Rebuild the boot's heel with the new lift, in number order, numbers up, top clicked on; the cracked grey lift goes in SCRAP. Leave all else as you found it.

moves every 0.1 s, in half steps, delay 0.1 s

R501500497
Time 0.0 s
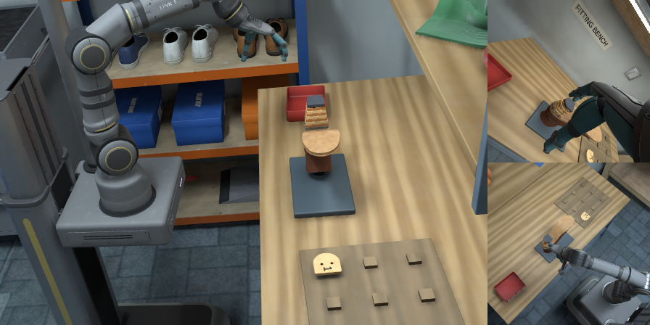C536 R496671593500600500600500492080t513490603i518589604m503590605e400639559

B505498500
B516493500
B531486500
B543480500
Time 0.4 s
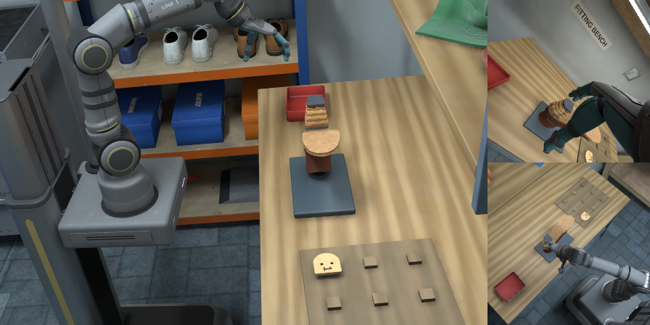C536 R499670591500600500600500492080t513490603i518589604m503590605e402639557

B549478500
B548479500
R498498501 B539482500
B526488500
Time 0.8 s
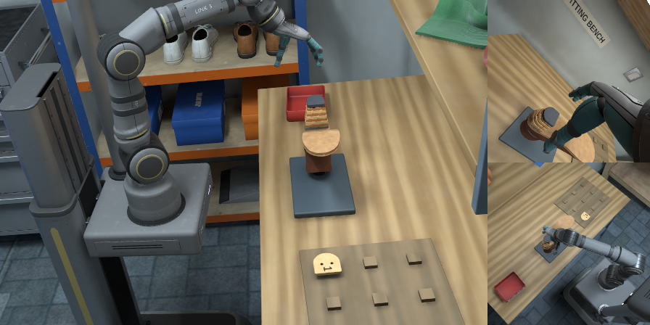C536 R518671581500600500600500492080t513490603i518589604m503590605e420639548

hold
hold
hold
hold
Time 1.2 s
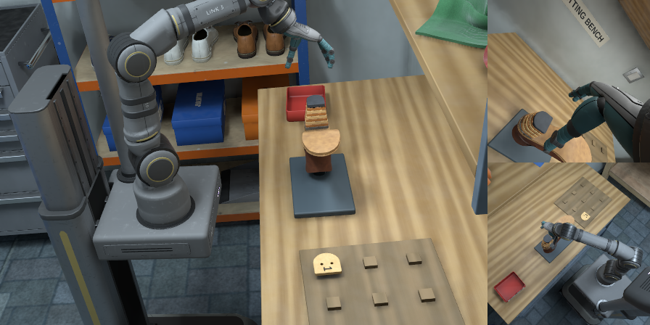C536 R522670579500600500600500492080t513490603i518589604m503590605e426639544

hold
hold
hold
R504516495500498500500t500504501i500497501m500496500
R508536494500496500500t500509501i500491501m500491500
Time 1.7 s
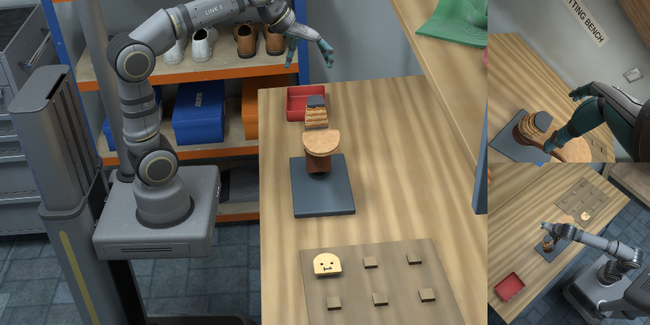C536 R522671578500600500600500492080t513490603i518589604m503590605e426639544

R515564490500492500500t500511501i500489501m500488500
R517580489500490500500t500511500i500489500m500488500
R515576490500490500500t500516501i500492501m500496500
R508558494t500501500i500500499m500499500
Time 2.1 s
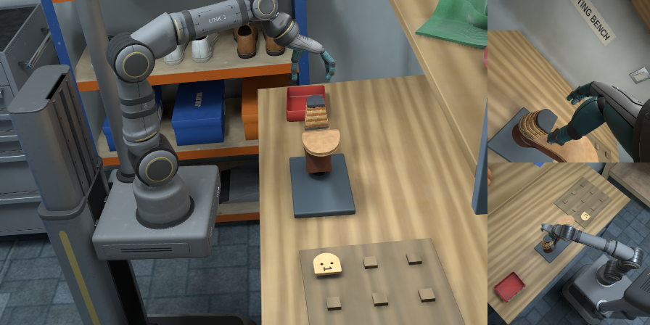C536 R524680577500600500600500496064t513501605i518577606m503578605e426639544

R503532496t500507500i500497500m500497500
Rt502525495i500483498m500489499
Rt500498499i500499500m500498500
hold
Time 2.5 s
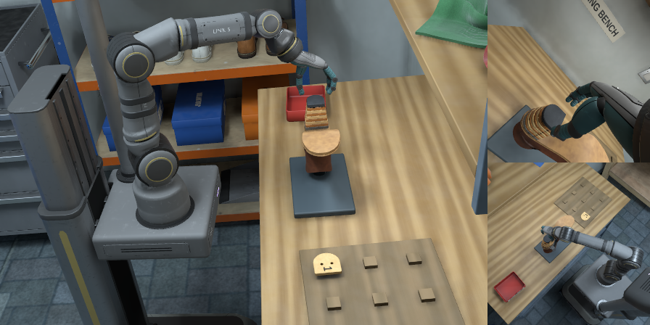C536 R525688577500600500600500499045t513514605i518570606m503572605e426639544

hold
hold
hold
hold
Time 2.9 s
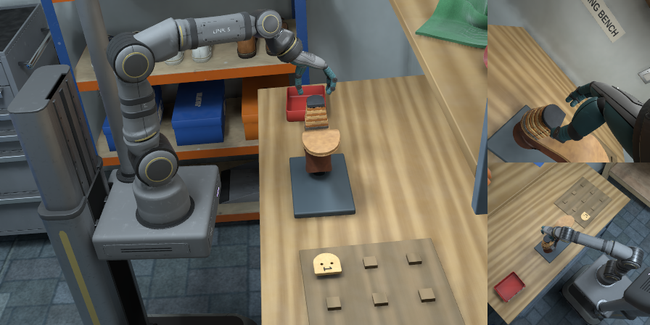C536 R525688577500600500600500499055t513505604i518573605m503574605e426639544

hold
hold
hold
R503500496
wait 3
R502516499
R502532499
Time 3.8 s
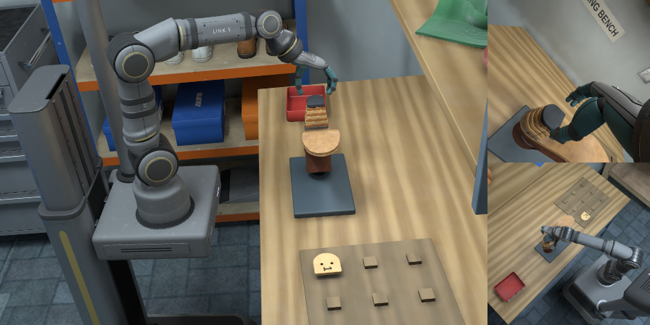C536 R525688576500600500600500498056t513505604i518573605m503574605e426639544

R502542499501502502500
R501538497
R501524497
R501510497502500499500
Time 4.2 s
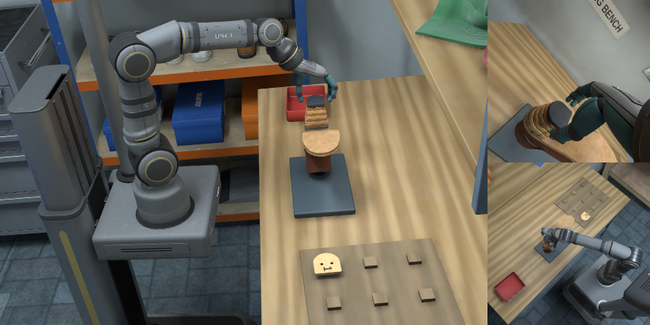C536 R525694577500600500600500498056t513505604i518573605m503574605e427639544

hold
hold
R502500499
Rt500505500i500498500m500497500
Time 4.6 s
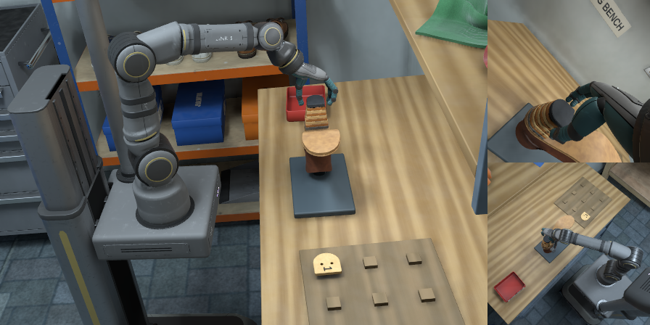C536 R525695576500600501600500498056t513505604i518573605m503574605e427639544

Rt500507500i500495500m500495500
Rm500495500
Rt500506500i500495500m500495500
Ri500495500m500495500
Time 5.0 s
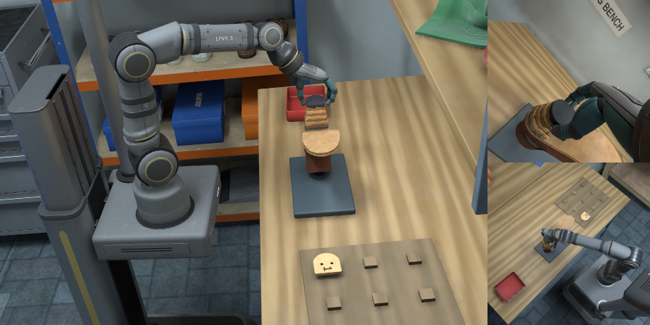C536 R525695577500600501600500498045t513511604i518569605m503569605e427639544

Rt500504500i500495500m500495500
Rt500499500i500495500m500495500
Rt500507499i500495499m500498499
Rt502524495i499485497m500493498
Rt504539486i499476493m500488496
R501498497t504542483i499473491m500486495
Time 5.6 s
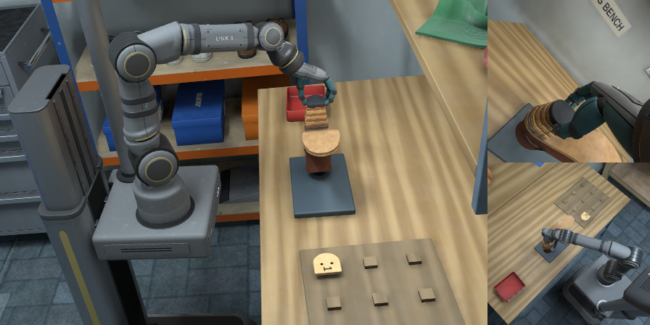C536 R525696577500600501600500498038t513514604i518564605m503565605e427639544

R501494497t505542482i500471490m501483495
R501488497i500471490
R501482497
R502478499
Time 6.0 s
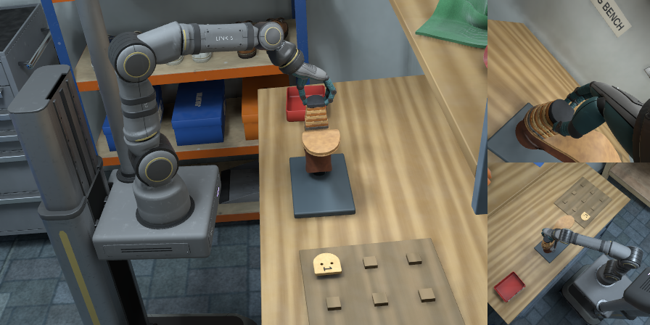C536 R525695576500600501600500498036t513515604i519564605m504564605e427639544

R499482498
R501486497
hold
R502494499
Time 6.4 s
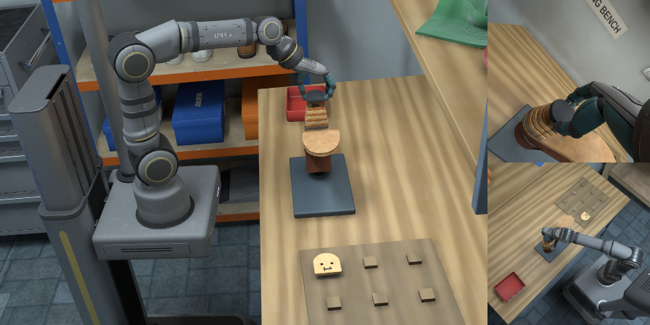C536 R525691576500600501600500498036t513515604i519564605m504564605e426639544

hold
hold
hold
R501506497t504540483i498473491m499485495
R501510497t503534488i498477494m499487497
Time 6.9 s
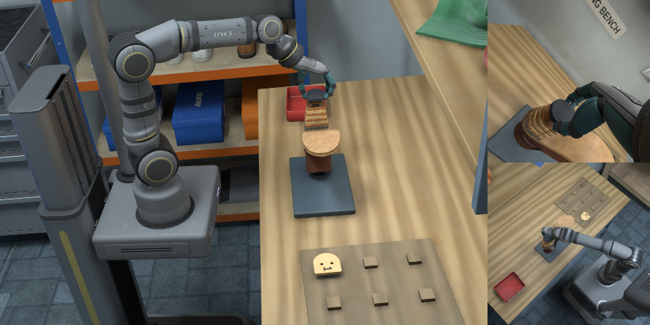C536 R525691577500600501600500498036t513515604i518564605m504564605e426639544

Rt502530490i499480495m500489497
Rt501527492i501482496
Rt501525493i501483496m501490497
Rt501524494i500484497m500491498
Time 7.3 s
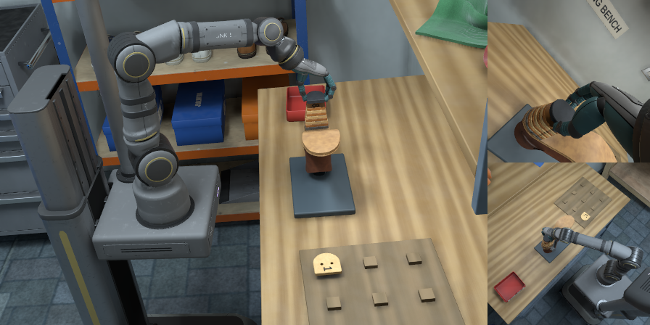C536 R525693576500600501600500498037t513515604i518564605m504564605e427639544

Rt501523494i499485497
Rt501522495m500492498
Ri499486497
Rt501521495
hold
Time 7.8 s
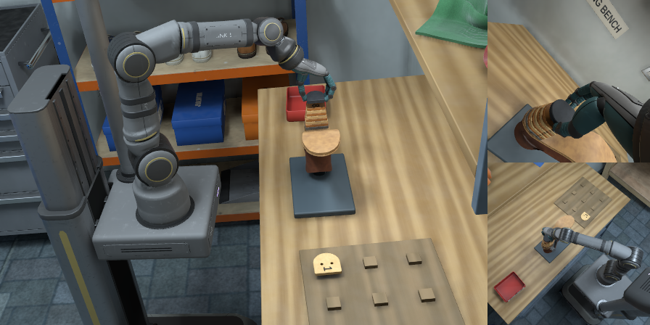C536 R525692576500600501600500498037t513514604i517564605m504564605e427639544

Ri500487497
hold
Rt501520495
R502504499
R502510499
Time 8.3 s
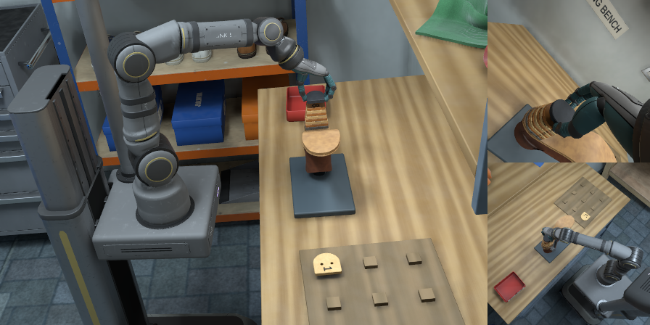C536 R525692576500600501600500498037t513514604i518564605m504564605e427639544

R502514499
R501514497
R499510498498502501500
hold
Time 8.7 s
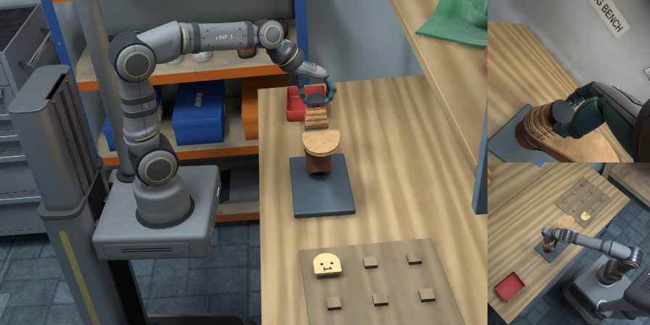C536 R525695576500600501600500498037t513514604i518564605m504564605e427639544

hold
hold
Rt500515498i500491499m500494499
R502500499t500505500i500497500m500498500
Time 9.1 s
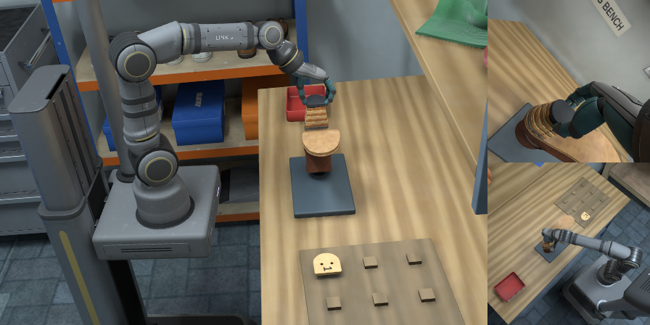C536 R525695576500600500600500497037t513514604i518564605m504564605e427639544

Rt500499500i500501500m500501500
R501502497t500499500i500501500m500501500
R501502497t500499500i500502500m500502500
R501502497t500498500i500502500m500503500
R500508500t500494500i500506500m500506500
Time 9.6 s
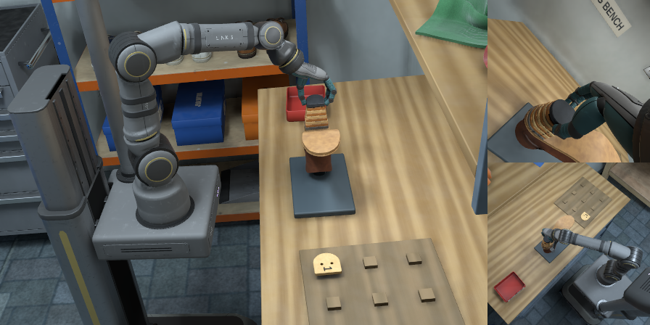C536 R525695576500600500600500497042t513512605i518566605m504566606e427639544

R501518502500498500500t500490500i500511500m500510500
R501530502i500509500
R501538502
R500536500
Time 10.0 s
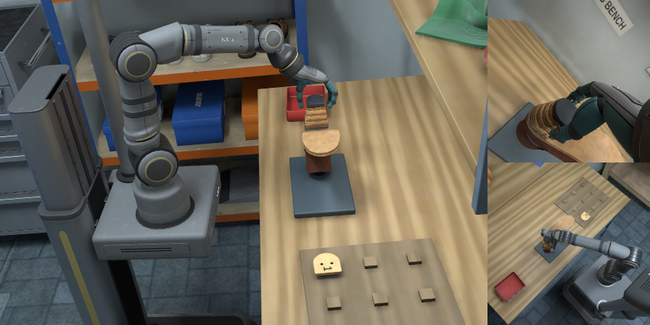C536 R525699577500600500600500498061t513503605i518576605m503576606e428639545

R500528500
hold
hold
hold
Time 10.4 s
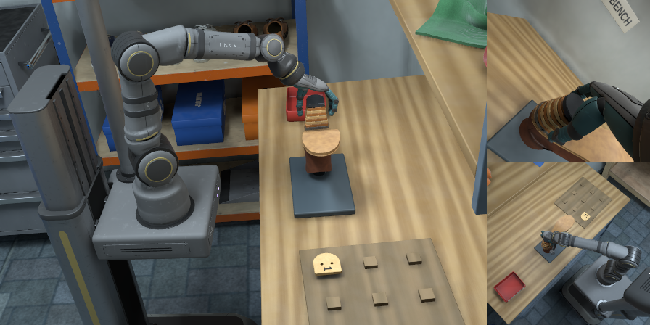C536 R525704577500600500600500498063t513501605i518577605m503577606e428639545

hold
Rt500505500i500495500m500495500
hold
hold
Rt500504500i500495500m500495500
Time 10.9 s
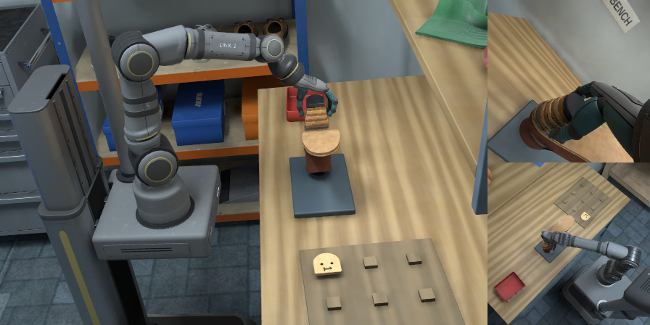C536 R525704577500600500600500498055t513505605i518572605m504573606e428639545

Rt500504500i500495500m500495500
Rt500504500i500495500m500495500
Rt500504500i500501500m500499500
Rt500503500i500498500m500498499
Rt500510499i500493499m500496499
Rt501517498i499487499m500493499
R501492497t501519497i499487498m500492498
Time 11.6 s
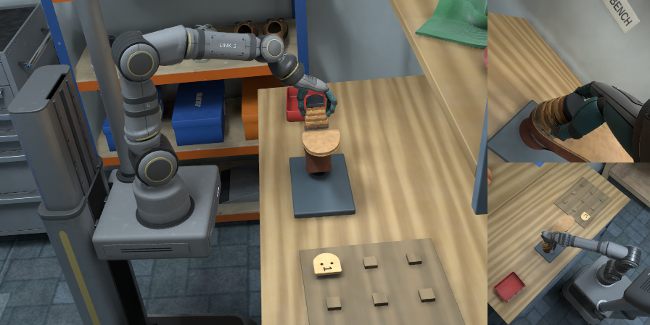C536 R525704577500600500600500498046t513510604i518569605m504569605e428639545

R501480497t501520497i499486498m500491498
R501460497i500486498
R501440497
R499434498
